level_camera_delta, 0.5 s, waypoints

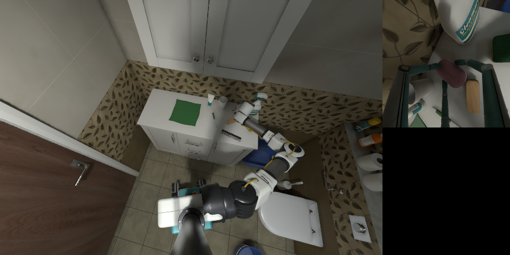R 396 1031 693, 13 84 53, -20 55 -81, 49, tips 0 -25 197, 32 13 199, -31 13 198. Base. Head -7 63. Camera 1946, 0 89 45, 100 1 0

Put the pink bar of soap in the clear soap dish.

R499482495500500500477t500514496i467487490m532486490 B500500500
